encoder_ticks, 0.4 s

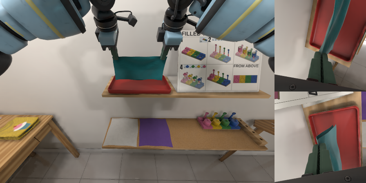R joints 126 24 -82 81 -91 97 -32, 523 -116 610, 47 1 -88, -88 0 -47, 2. L joints 127 21 -84 78 91 -96 -32, 526 97 609, 47 0 -88, -88 0 -47, 2. Torso joints 519. Base. Head 0 34. Camera 96 0 712, 82 0 -57, 0 -100 0
3477,2317,1113,2969,1018,3157,1679,2,3489,2282,1090,2941,3078,951,1683,2,519,0,0,2048,2048,2440

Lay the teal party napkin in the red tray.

3455,2262,1097,2822,986,3122,1584,0,3463,2221,1082,2785,3042,980,1585,0,519,0,0,2048,2048,2441
